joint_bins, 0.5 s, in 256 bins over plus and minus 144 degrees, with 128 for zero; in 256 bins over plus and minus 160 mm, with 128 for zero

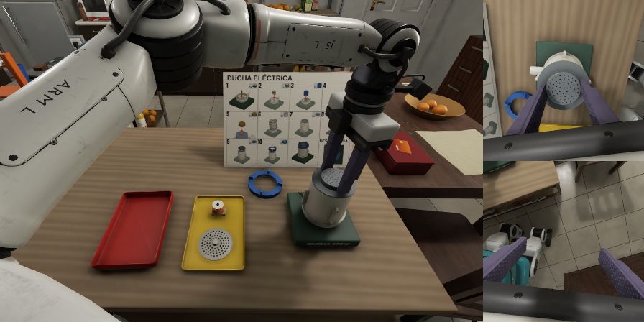R joints 7 137 24 105 -35 101 -152, 301 -322 403, 0 0 -100, 0 -100 0, 128. L joints 109 3 -110 59 -64 84 0, 544 12 167, 0 0 -100, -78 -62 0, 59. Torso joints 372. Base. Head 27 41. Camera 145 38 509, 67 34 -66, 45 -89 0

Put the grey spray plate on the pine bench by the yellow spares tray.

128 128 128 128 128 128 128 255 132 133 130 137 129 129 129 98 128 128 128 128 128 128
